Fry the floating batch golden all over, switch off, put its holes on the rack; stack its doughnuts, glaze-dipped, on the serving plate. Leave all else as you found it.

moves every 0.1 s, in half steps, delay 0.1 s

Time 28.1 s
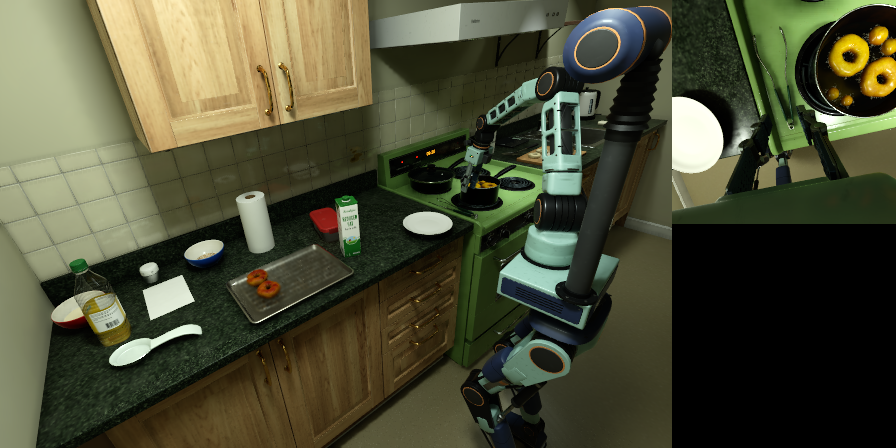C527 R635643595488598517583500556046e658535506

hold
hold
hold
hold
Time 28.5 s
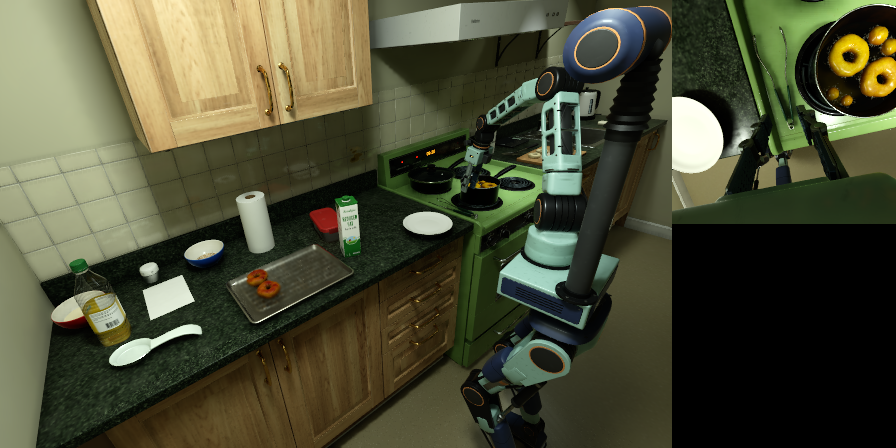C527 R635643595488598517583500556046e658535506

hold
hold
hold
hold
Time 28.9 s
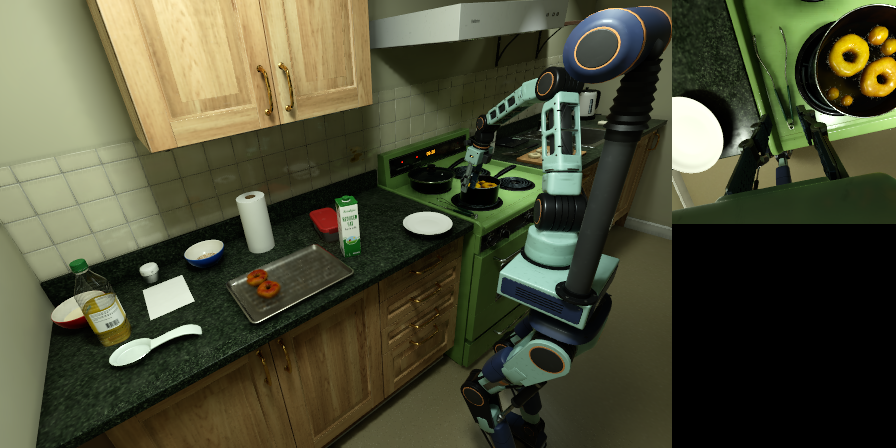C527 R635643595488598517583500556046e658535506

hold
hold
hold
hold
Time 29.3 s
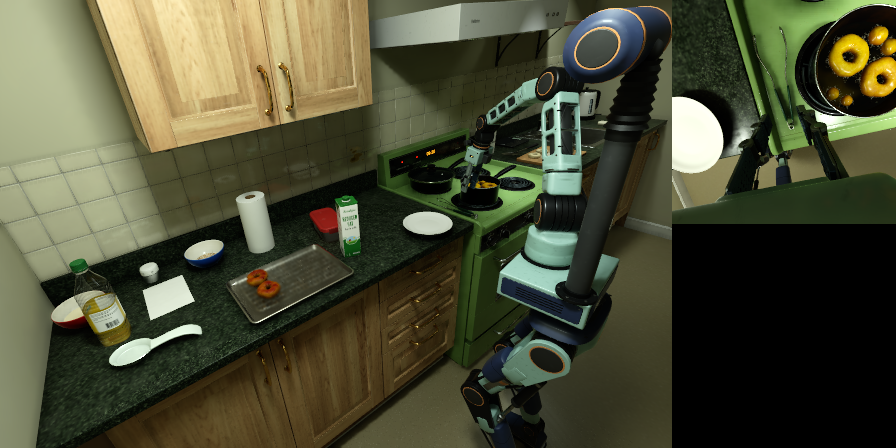C527 R635643595488598517583500556046e658535506

hold
hold
hold
hold
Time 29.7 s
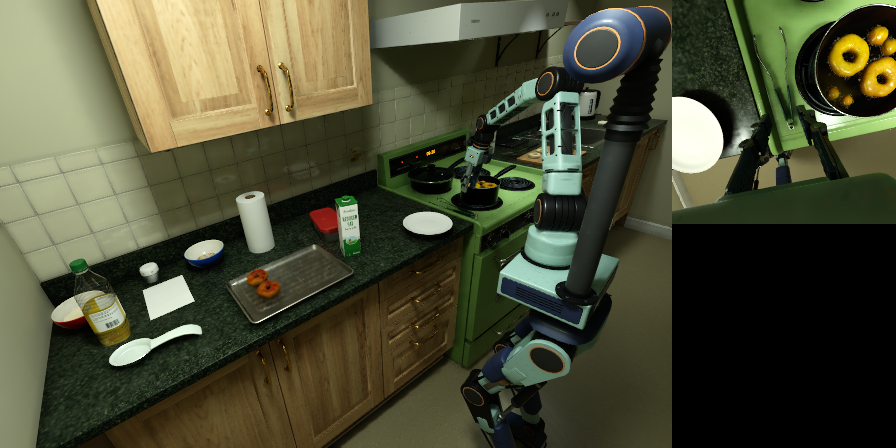C527 R635643595488598517583500556046e658535506

hold
hold
hold
hold
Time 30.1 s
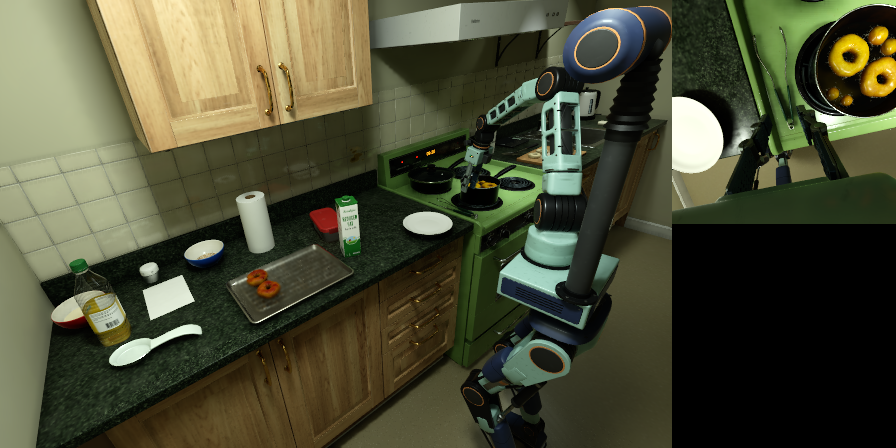C527 R635643595488598517583500556046e658535506

hold
hold
hold
hold
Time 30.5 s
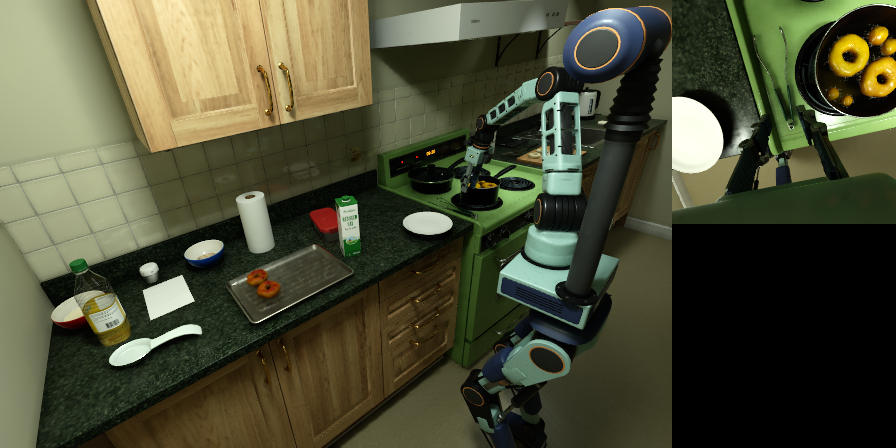C527 R635643595488598517583500556046e658535506

hold
hold
hold
hold
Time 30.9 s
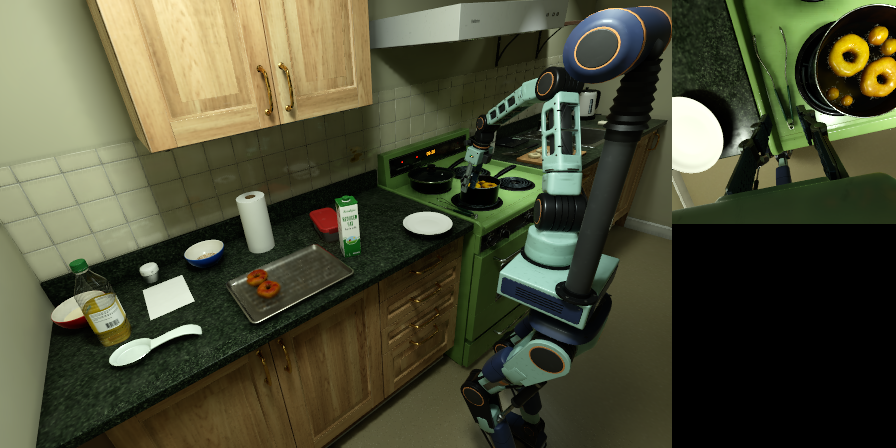C527 R635643595488598517583500556046e658535506

hold
hold
hold
hold
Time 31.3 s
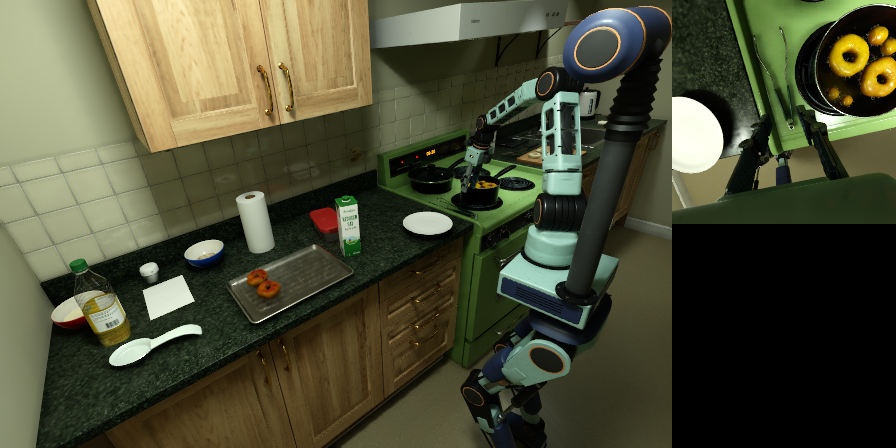C527 R635643595488598517583500556046e658535506

hold
hold
hold
hold
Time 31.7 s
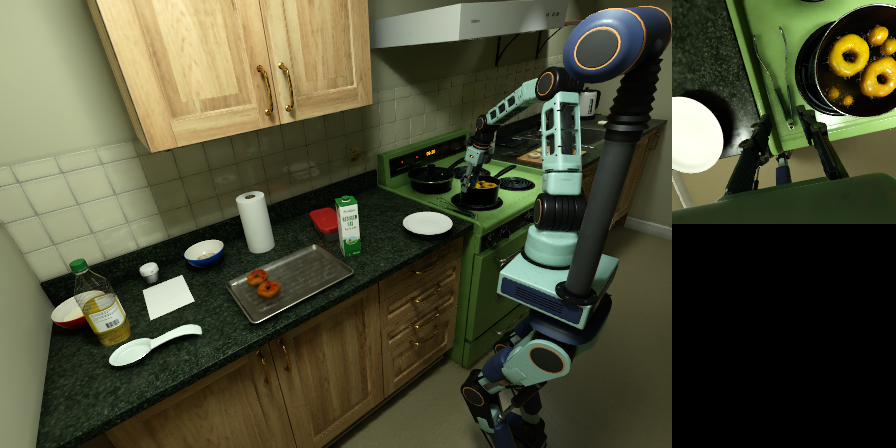C527 R635643595488598517583500556046e658535506

hold
hold
hold
hold
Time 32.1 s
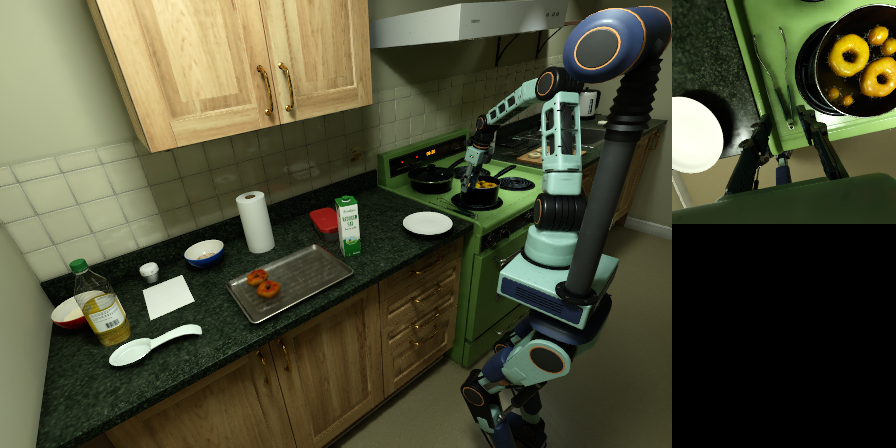C527 R635643595488598517583500556046e658535506

hold
hold
hold
hold
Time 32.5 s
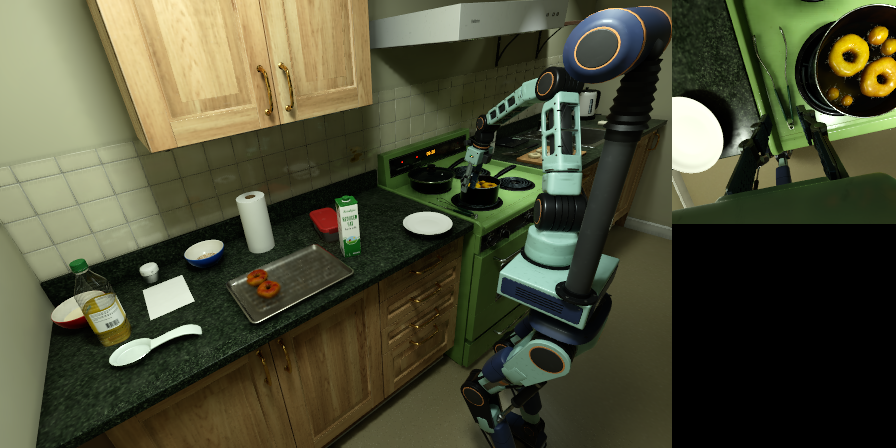C527 R635643595488598517583500556046e658535506

hold
hold
hold
hold
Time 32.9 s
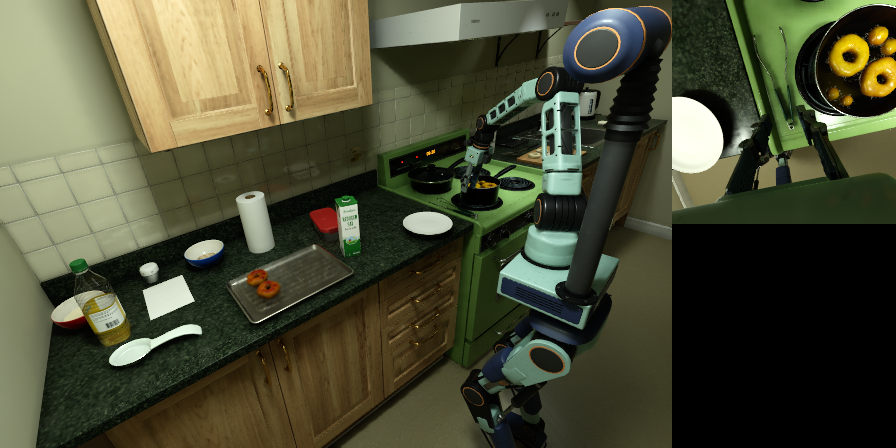C527 R635643595488598517583500556046e658535506

hold
hold
hold
hold
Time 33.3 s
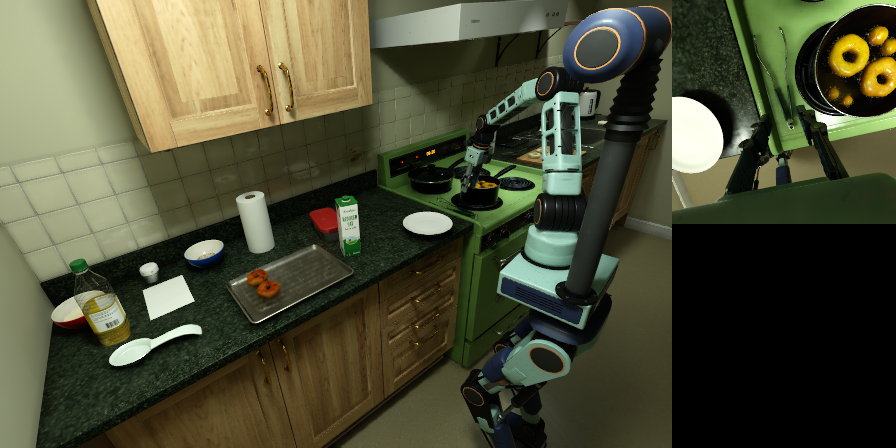C527 R635643595488598517583500556046e658535506

hold
hold
hold
hold
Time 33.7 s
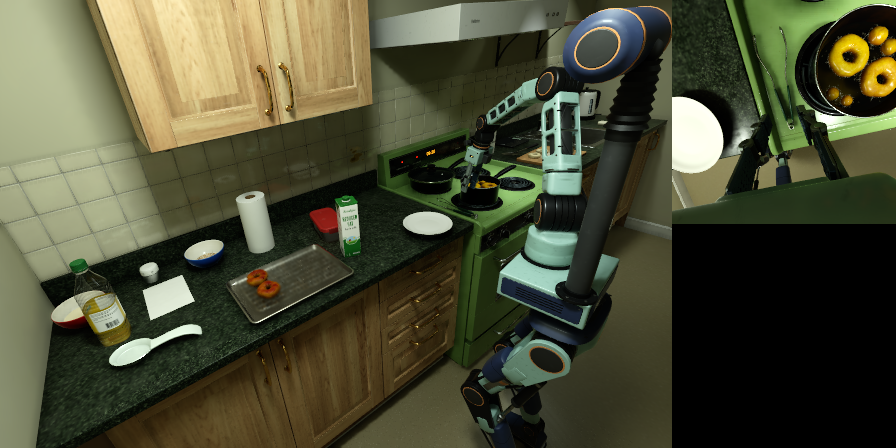C527 R635643595488598517583500556046e658535506

hold
hold
hold
hold
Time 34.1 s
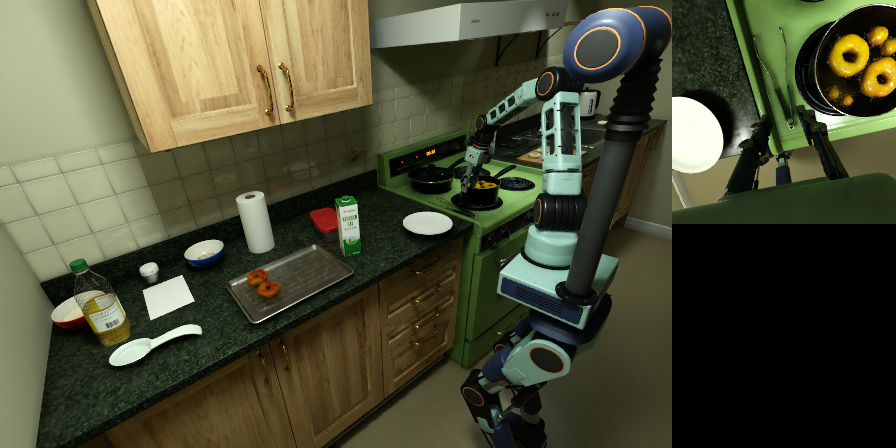C527 R635643595488598517583500556046e658535506

hold
hold
hold
hold
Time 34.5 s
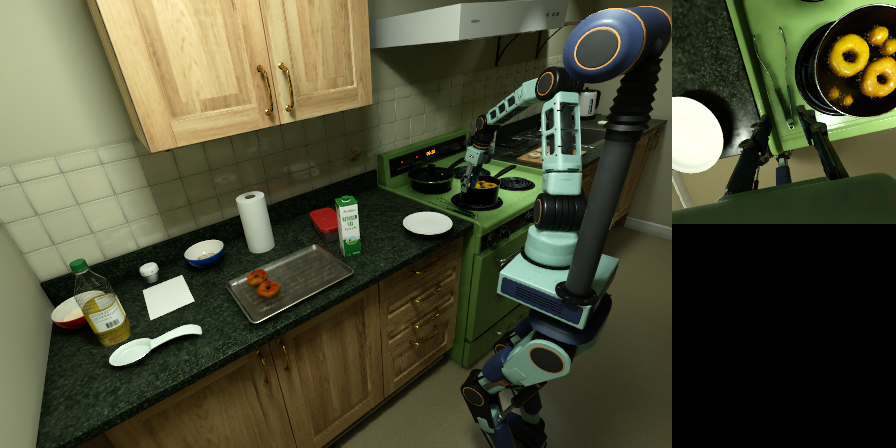C527 R635643595488598517583500556046e658535506

hold
hold
hold
hold
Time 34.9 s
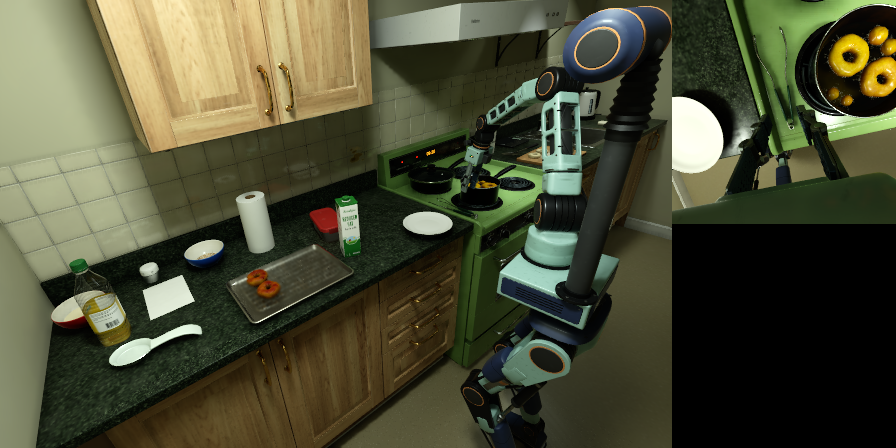C527 R635643595488598517583500556046e658535506

hold
hold
hold
hold
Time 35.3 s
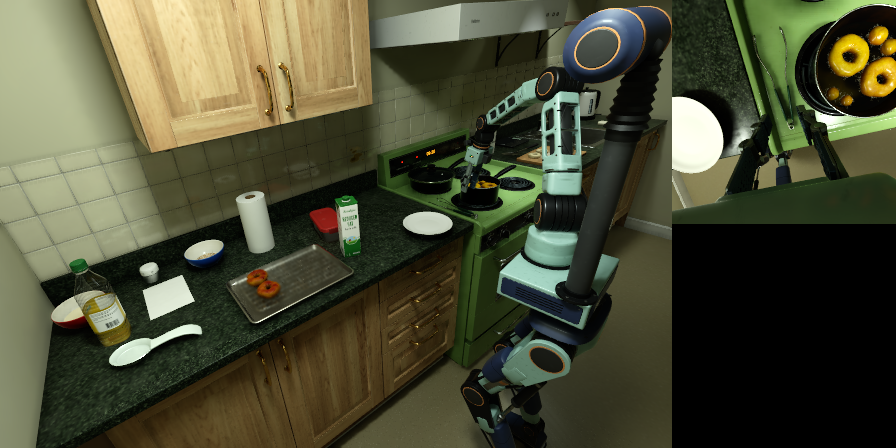C527 R635643595488598517583500556046e658535506

hold
hold
hold
hold
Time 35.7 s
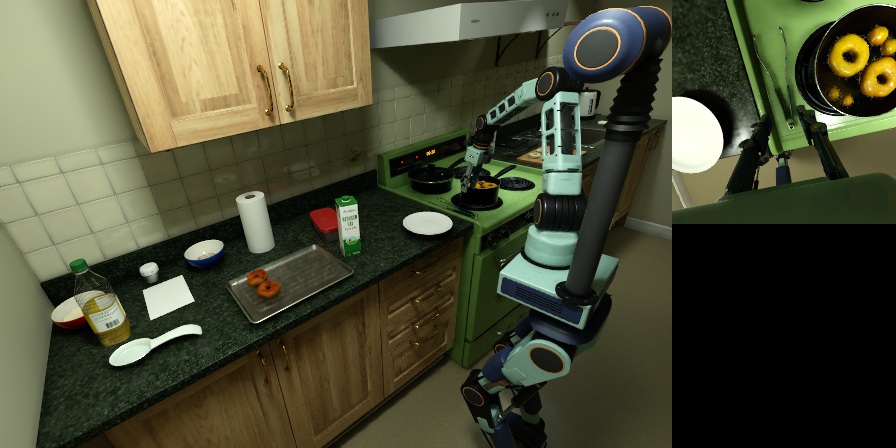C527 R635643595488598517583500556046e658535506

hold
hold
hold
hold
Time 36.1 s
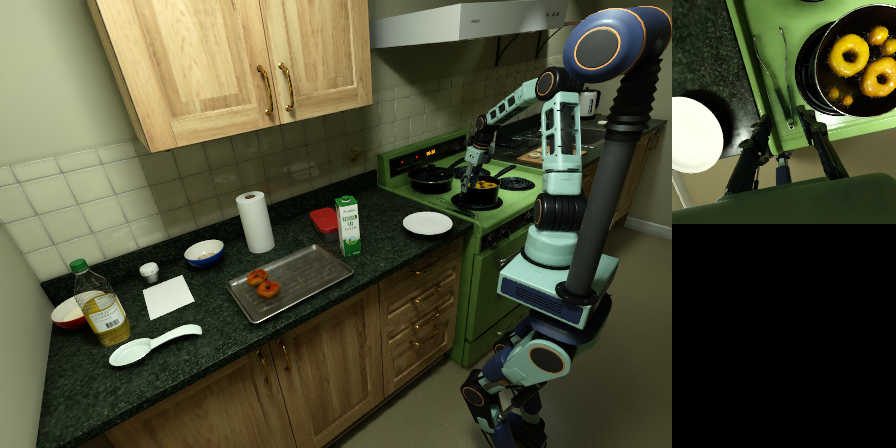C527 R635643595488598517583500556046e658535506

hold
hold
hold
hold
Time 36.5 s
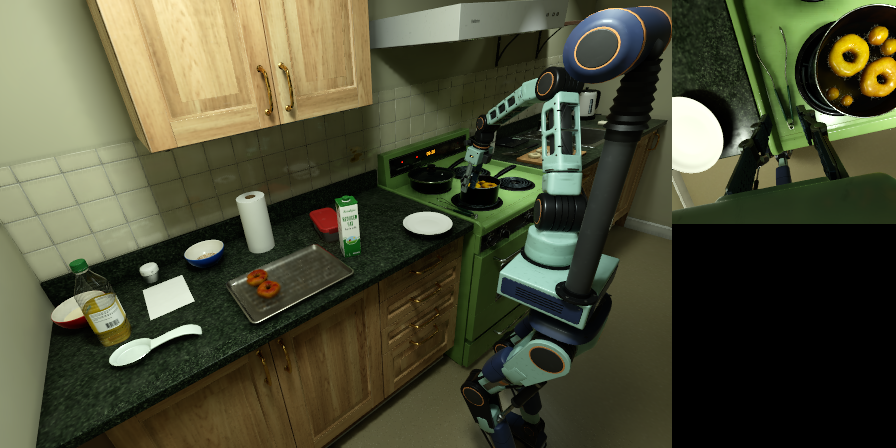C527 R635643595488598517583500556046e658535506

hold
hold
hold
hold
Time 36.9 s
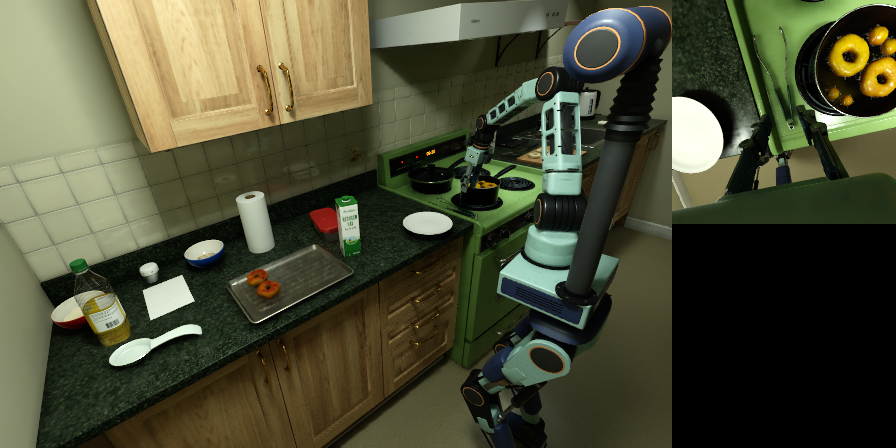C527 R635643595488598517583500556046e658535506

hold
hold
hold
hold
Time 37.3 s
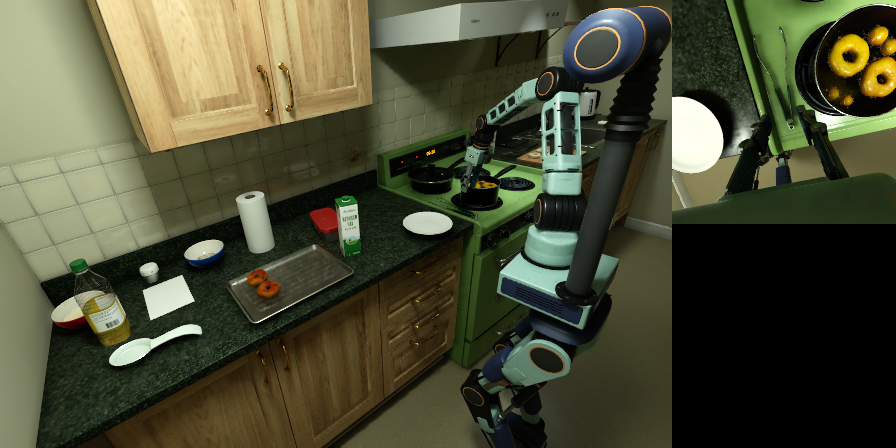C527 R635643595488598517583500556046e658535506

hold
hold
hold
hold
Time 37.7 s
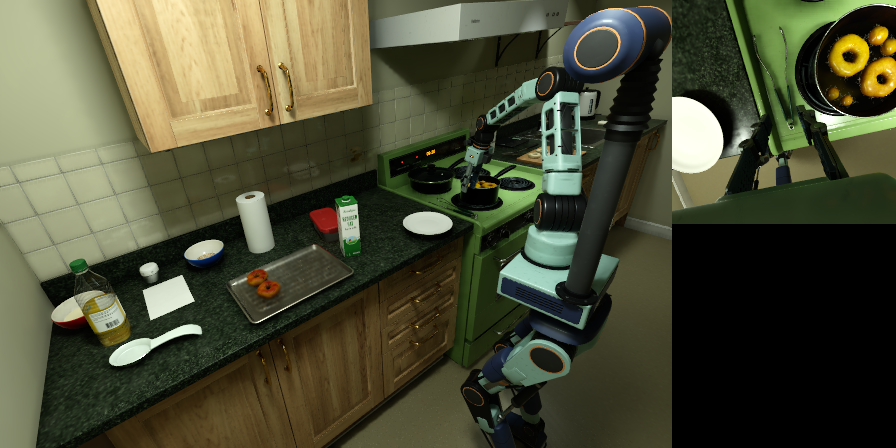C527 R635643595488598517583500556046e658535506

hold
hold
hold
hold
